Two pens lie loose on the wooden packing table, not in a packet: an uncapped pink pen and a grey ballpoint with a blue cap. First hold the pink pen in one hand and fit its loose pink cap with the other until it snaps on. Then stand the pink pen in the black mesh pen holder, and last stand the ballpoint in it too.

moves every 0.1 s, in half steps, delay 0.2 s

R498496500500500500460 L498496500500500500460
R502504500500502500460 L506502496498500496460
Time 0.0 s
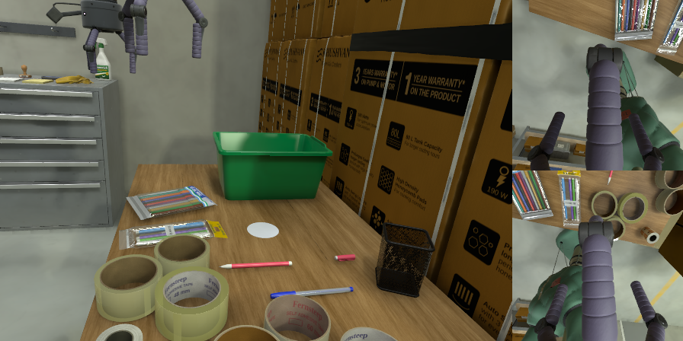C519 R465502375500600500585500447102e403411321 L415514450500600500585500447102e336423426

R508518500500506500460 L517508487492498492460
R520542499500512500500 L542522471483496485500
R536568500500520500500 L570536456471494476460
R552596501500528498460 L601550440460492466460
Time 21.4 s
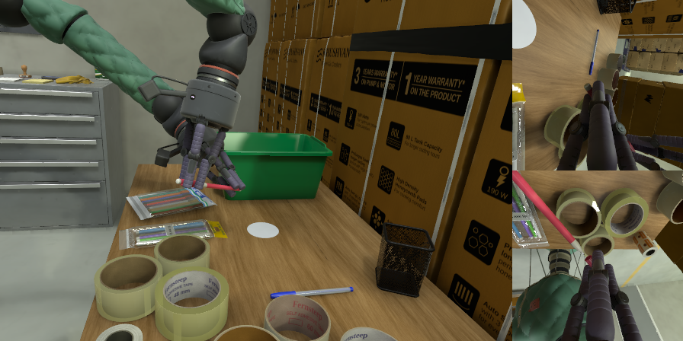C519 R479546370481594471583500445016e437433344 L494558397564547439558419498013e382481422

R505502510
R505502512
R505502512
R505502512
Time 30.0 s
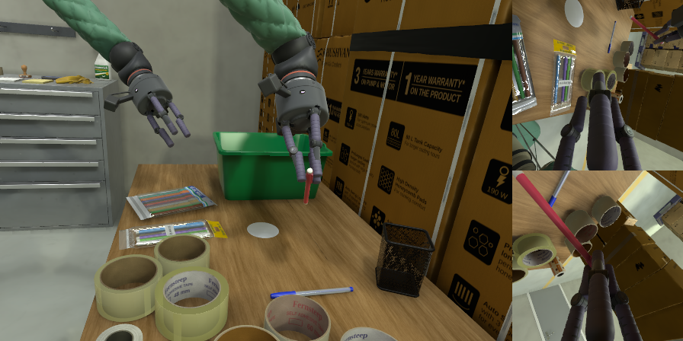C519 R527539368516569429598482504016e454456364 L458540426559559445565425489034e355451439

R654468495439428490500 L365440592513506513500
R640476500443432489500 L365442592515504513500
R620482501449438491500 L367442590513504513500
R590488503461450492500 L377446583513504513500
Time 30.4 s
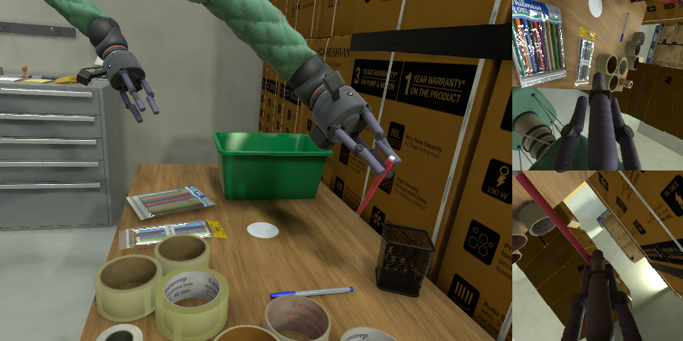C519 R550534366543546422590484540016e459468368 L439533439554566448569429483034e339440443

R564492502472464494500 L390452575511504511500
R536494504484478497500 L413462557509504510500
L436472542506504508500
L461482524
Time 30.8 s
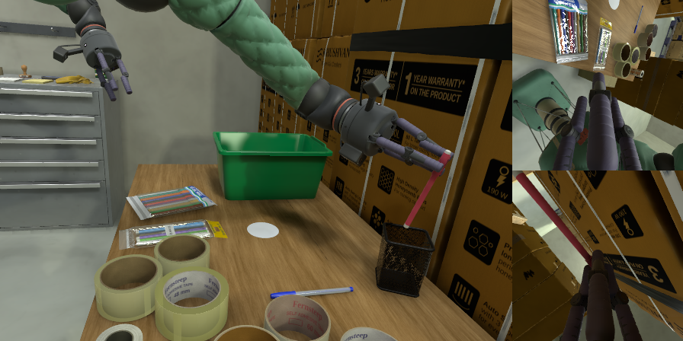C519 R570531366569523431571496570016e462475367 L417523454548573452573436476034e324432444

hold
hold
hold
hold
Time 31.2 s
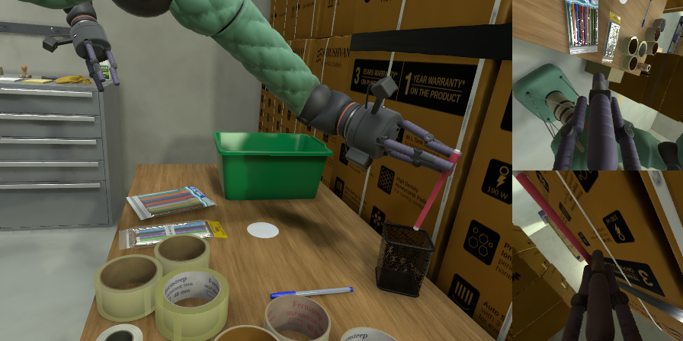C519 R572531367572520434567498574016e462477366 L410520459545576453575439473034e319430444

R496508498
R496524498
R496552498 L498498500
R496576500498500500500
R496594500
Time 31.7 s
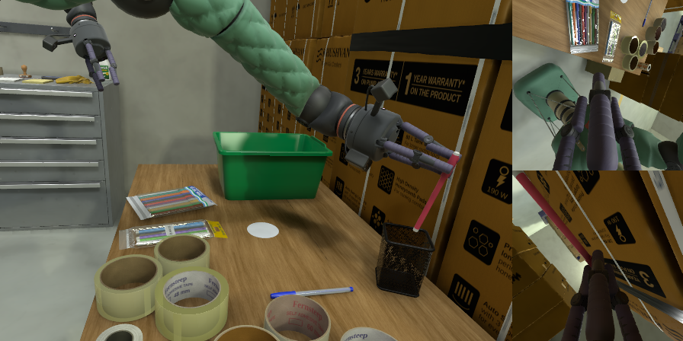C519 R572532367572520434568498574016e462477366 L409520459545576453575439473034e319430444

R496598500498498500500
R496590498498498500500
R496576498
R496554498
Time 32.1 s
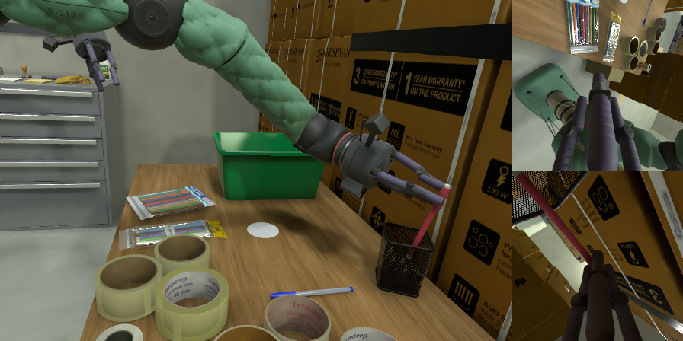C519 R572547367572520434568499574016e464488368 L410520460545576453575439473034e319430444

R496532500
R496514500
hold
hold
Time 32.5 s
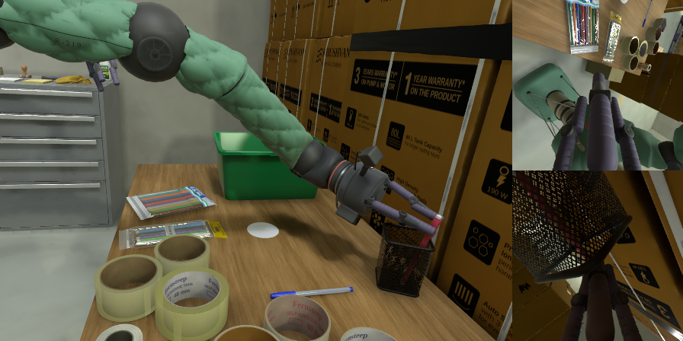C519 R572558366573520434567500574016e464497369 L410520460545576453575439473034e319430444

hold
R498496500500500500510
hold
hold
hold
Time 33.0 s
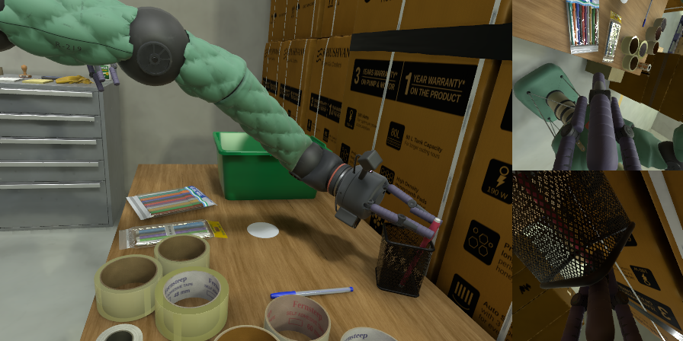C519 R572559367573520434567500574016e464498369 L410520460545576453575439473034e319430444

hold
hold
hold
R496494498
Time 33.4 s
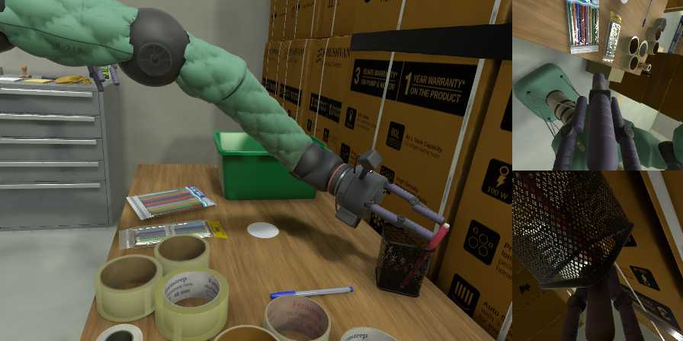C519 R572559367573520434567500574026e464499369 L410520460545576453575439473034e319430444

R496492498
R492480500
R490468505500502500512
R482452507504504500500
R474444508510510497500
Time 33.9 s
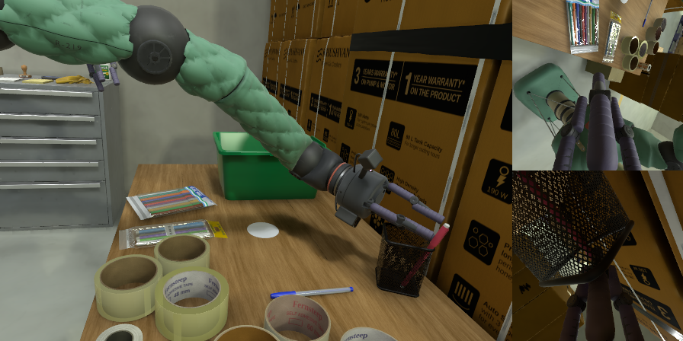C519 R572558367573520434567500574026e464498369 L410520460545576453575439473034e319430444

R460452502520522495500
R450464495532534492500
R437488490543548489500
R429504484553560487500
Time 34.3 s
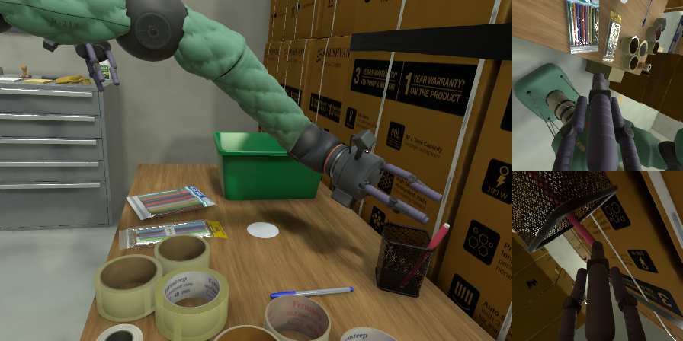C519 R568550368569523431572494569038e463490369 L410520460545576453575439473034e319430444

R423518481559568484500
R419526481561570484500
R417528481563572484500
R417528483563572484500
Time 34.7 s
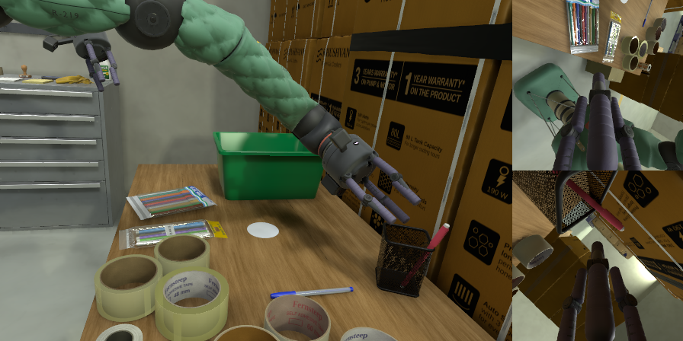C519 R558551365547540422588473539038e462487371 L410520460545576453575439473034e319430444

R419528483565572484500
R419530485565572484500
R421528485565572484500
R419528485565572484500
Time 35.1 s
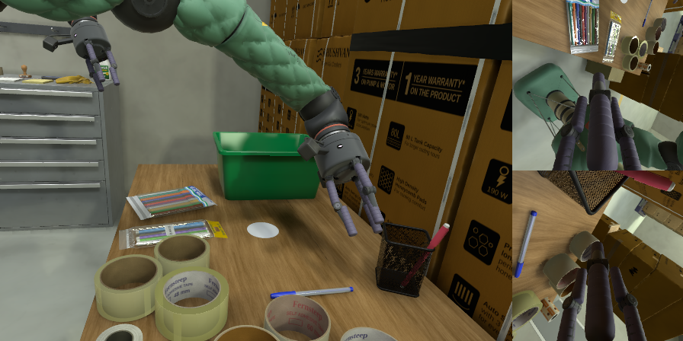C519 R545557363523564426591459492038e462481368 L410520460545576453575439473034e319430444

R421526485565572484500
R421526487565572484500
R423526487565572484500
R427530488563572486500
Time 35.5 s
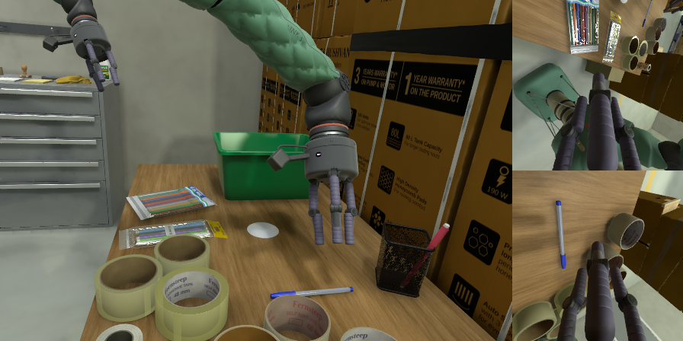C519 R534561361506583444578461451038e461470358 L410520460545576453575439473034e319431444

R437540490559566486500
R448552493553560487500
R464564494545550489500
R476568497536540492500
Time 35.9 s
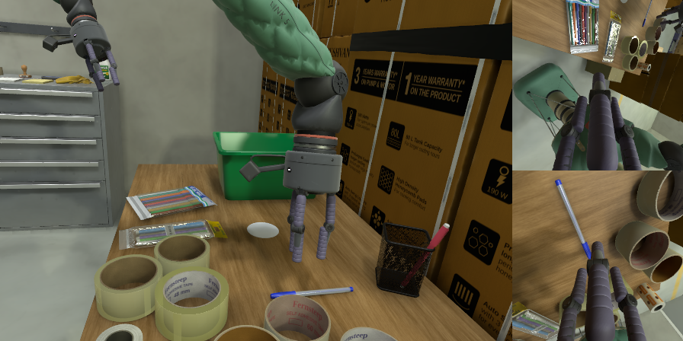C519 R522568359498598478545481413038e457458346 L409520460545576453575439473034e320431444

R488560497526528494500
R492546500516518495500
R496528498
R498510500504504498500 L496496500
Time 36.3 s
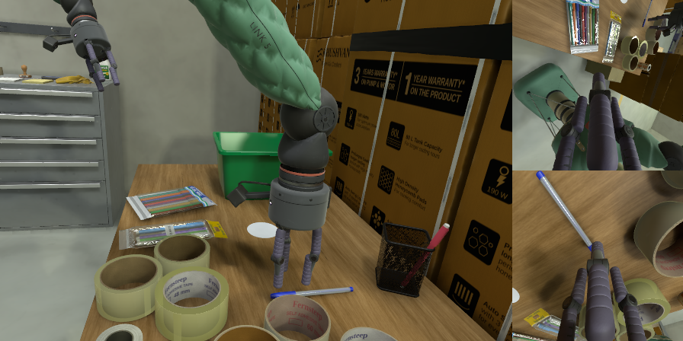C519 R519578358500600497525497403038e456458339 L410520460545576453575439473034e320431444

hold
hold
hold
R498502498
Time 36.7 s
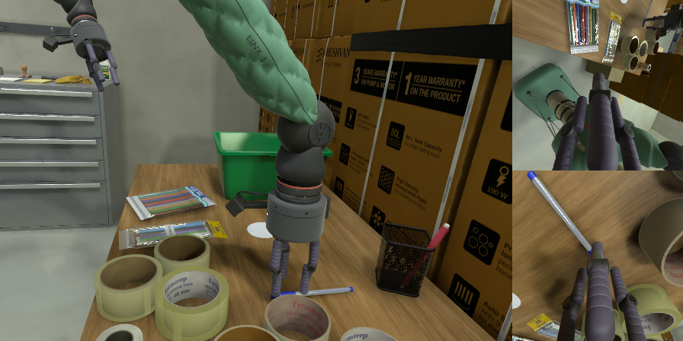C519 R518581358501600500522500402038e457460338 L410520460545576453575439473034e320431444

R496510498
R496518498500498500500
R496524498
R496522500
R496518500500500500462
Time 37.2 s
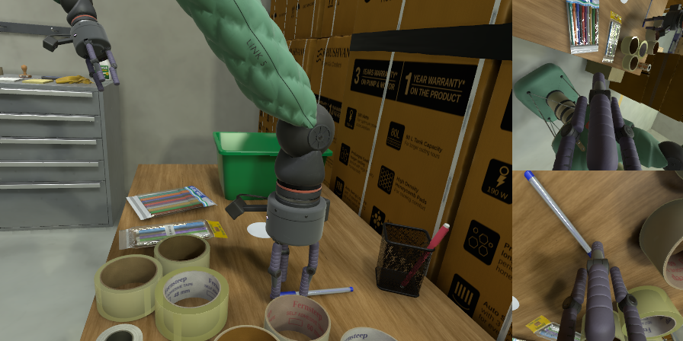C519 R518583358501600500522500402038e457461338 L410520460545576453575439473034e320431444

hold
R498502498
hold
hold
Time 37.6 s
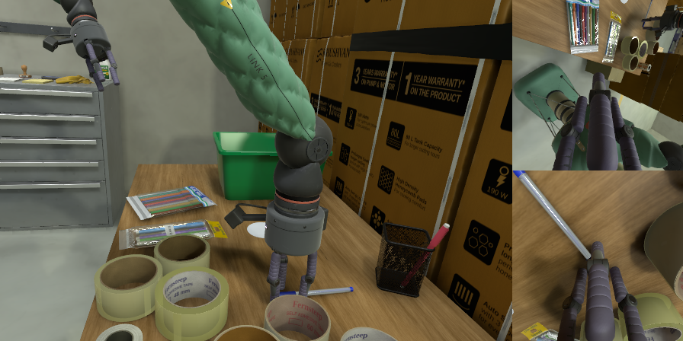C519 R518586358501600500523500403038e458464338 L410520460545576453575439473034e319431444

hold
R498496500
R498486500
R498472500
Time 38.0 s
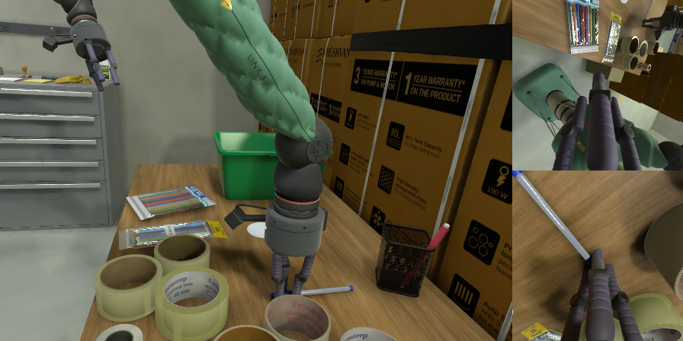C519 R518587358501600500523500403018e458464338 L409520460545576453575439473034e320431444

R498448500
R498424502504502500500
R501408512508510504500
R503400522516520507500
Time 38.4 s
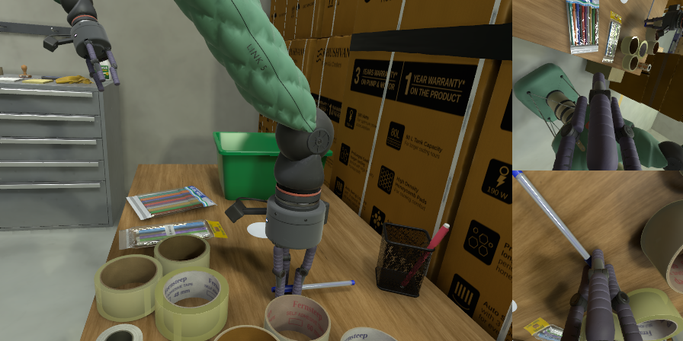C519 R518582358501600500523500403018e457461338 L410520460545576453575439473034e320431444

R508404538527534514500
R513412551537546518500
R520418561545558521500
R526422567550564525500
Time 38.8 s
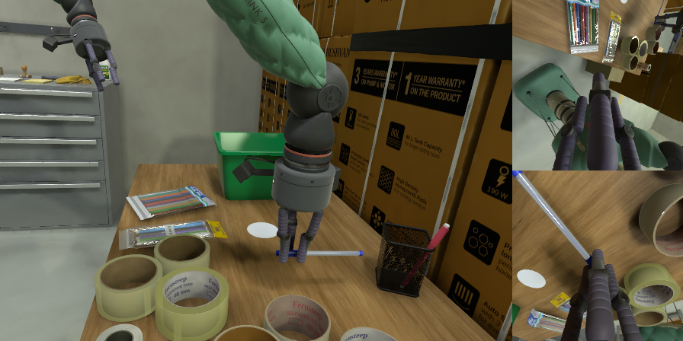C519 R519568362497600509510509401018e454454337 L409520460545576453575439473034e320431444

R534420568554568525500
R542420566554568525500
R548418559554570525500
R553422551554570525500
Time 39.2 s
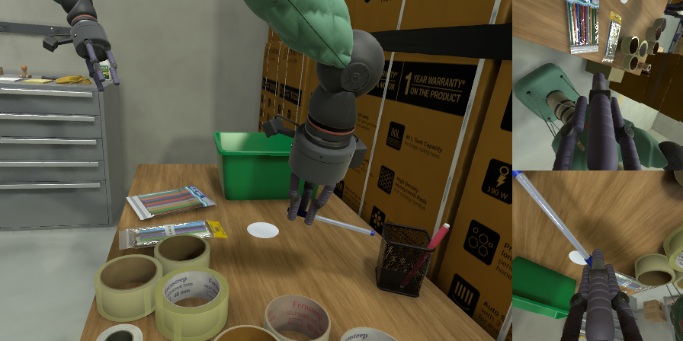C519 R524556373493593536474533409018e455453335 L410520460545576453575439473034e320431444

R560430541556570525500
R564442528556570525500
R571454514556570525500
R574464504554570525500
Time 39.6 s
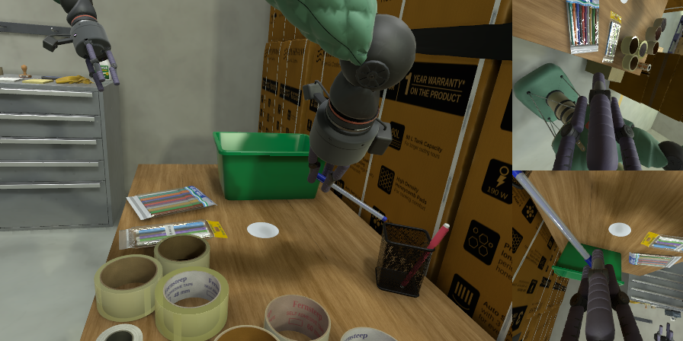C519 R531545380498580560442548434018e456454332 L410520460545576453575439473034e319431444

R574472498554570525500
R576474494554570525500
R576474492554572525500
R576476490554572525500
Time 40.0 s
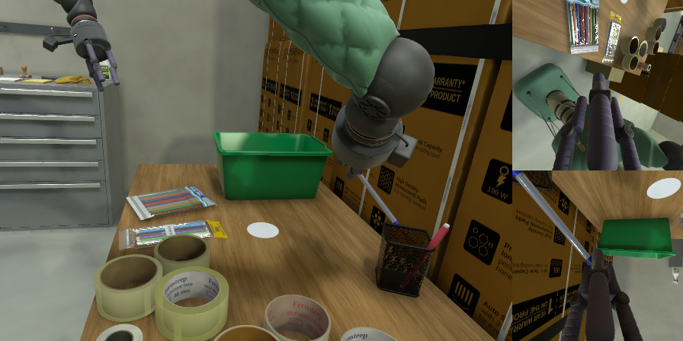C519 R544539382517558580416551481018e458458328 L410520460545576453575439473034e319431444

R576478490554572525500
R576478490554572525500
R575480488554572525500
R575480488552570525500
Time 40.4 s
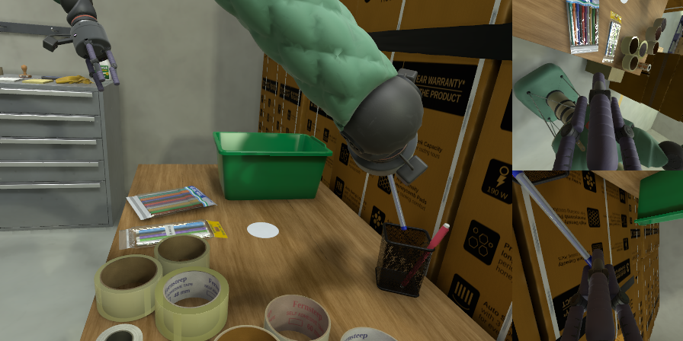C519 R556535381542538582411537528018e458461326 L410520460545576453575439473034e319431444

R567484486547566523500
R559486488541558522500
R545488489533546518500
R532490492525534513500
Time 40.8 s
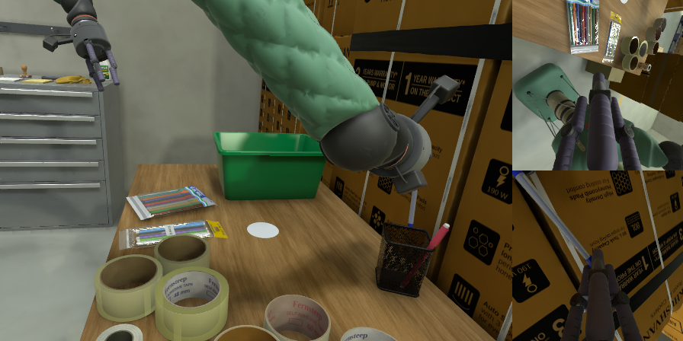C519 R568532380567524571426512566018e459463328 L410520460545576453575439473034e319431444

hold
hold
hold
R498496500
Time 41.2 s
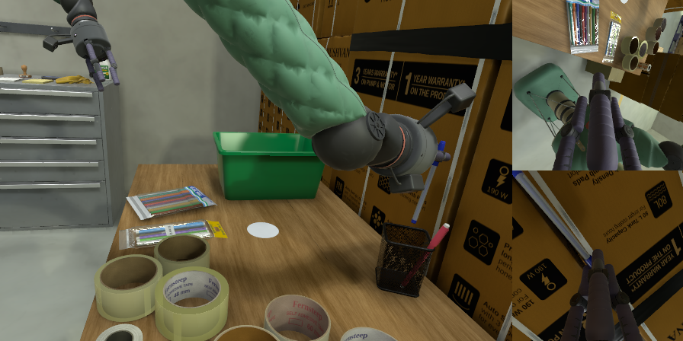C519 R574531379577520561438498579018e458464331 L410520460545576453575439473034e319431444

R498496500
hold
R498502500
R498514498
R496538498
R496564498
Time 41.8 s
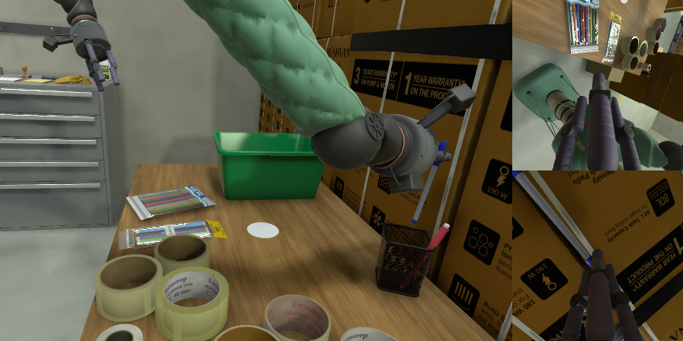C519 R574531379577520560439498579018e458464331 L410520460545576453575439473034e319431444

R496586498500500498500
R496598498
R496596498498500498500
R496586498
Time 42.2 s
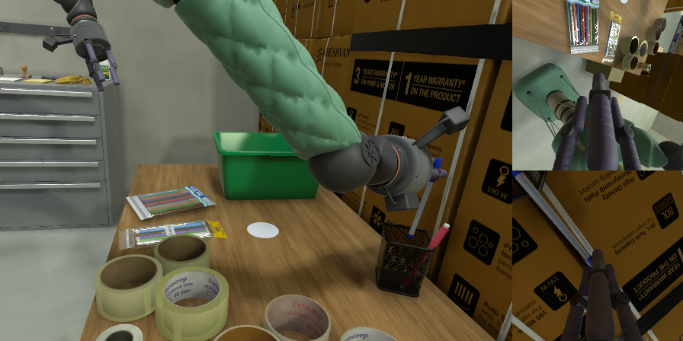C519 R574540379577520560439498579018e461471332 L410520460545576453575439473034e319431444

R496564498
R496544500
R496522500
hold
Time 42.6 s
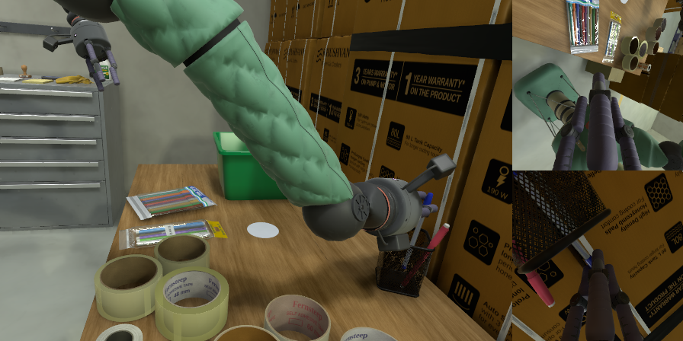C519 R574555378577520560439499579018e463482332 L410520460545576453575439473034e319431444

hold
R498496498
hold
hold
hold
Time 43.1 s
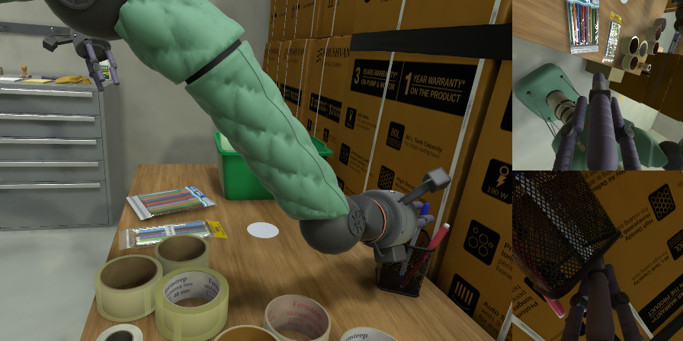C519 R574559378577520560439499579018e464485332 L410520460545576453575439473034e319431444

R498494500500500500510
R498494500500500500508
hold
hold
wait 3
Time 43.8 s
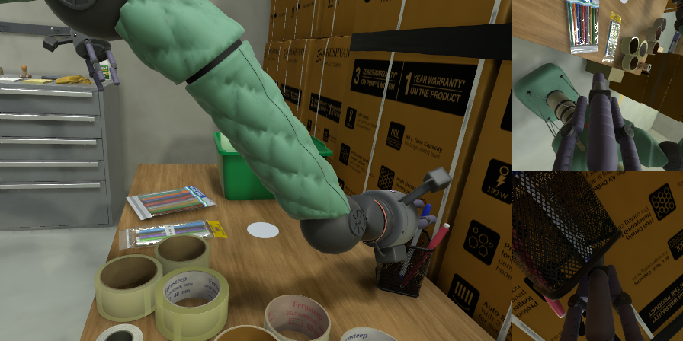C519 R574559378577520560439499579026e464485332 L410520460545576453575439473034e319431444

hold
R496492498
R494482496
R490466493500500500534
R479444485502504502500
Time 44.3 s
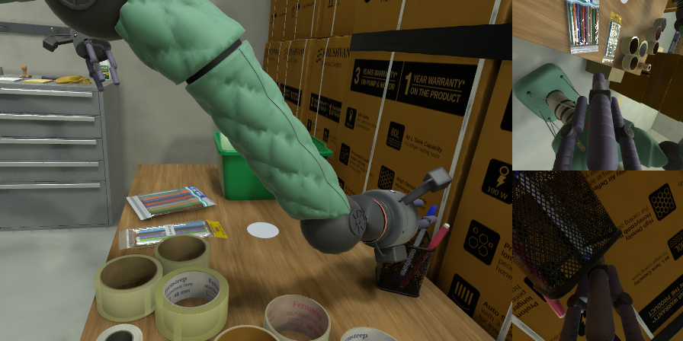C519 R574558378577520560439499579026e464485332 L410520460545576453575439473034e319431444

R467428476506510506500
R450414461511520511500
R433408448517530519500
R422414438521538525500
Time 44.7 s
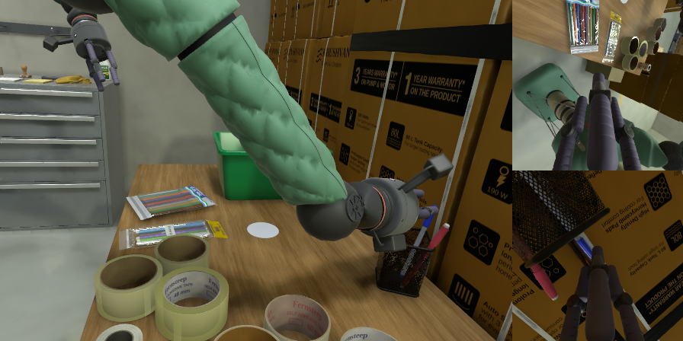C519 R572552376578521559440497580030e462478331 L410520460545576453575439473034e319431444

R418424437524542527500
R431444446521538523500
R447460459515528517500
R469478476511518511500
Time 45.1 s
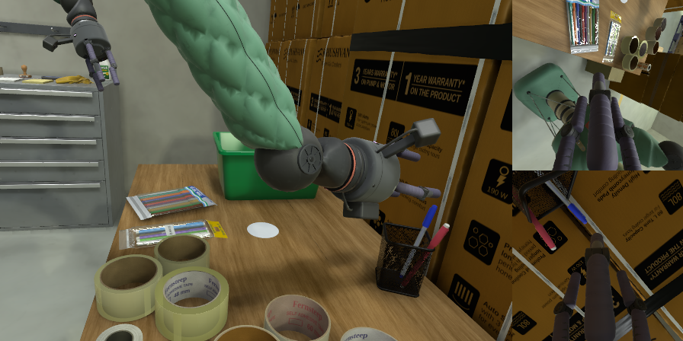C519 R561539368585524546457483589060e451458329 L409520460545576453575439473034e319431444

R483488487
hold
hold
hold
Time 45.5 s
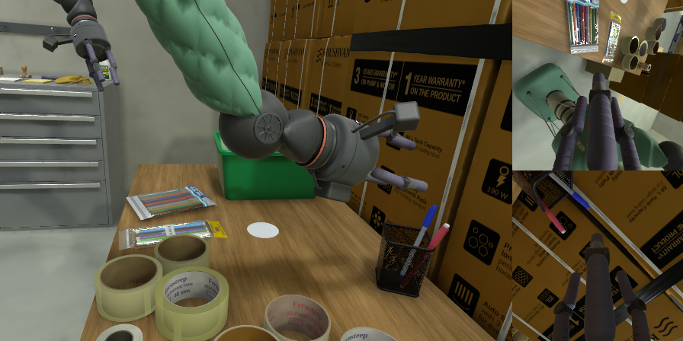C519 R554534362589528537470474592060e445450328 L410520460545576453575439473034e320431444

hold
hold
hold
hold
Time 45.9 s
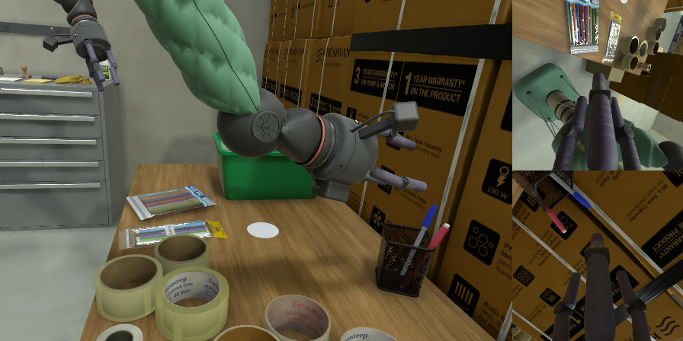C519 R554534362589528536471473592060e445449328 L410520460545576453575439473034e320431444

hold
hold
hold
hold
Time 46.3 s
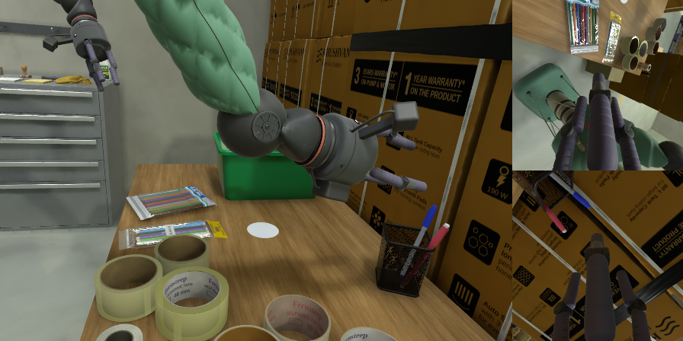C519 R554534362589528536471473592060e445449328 L410520460545576453575439473034e320431444

done
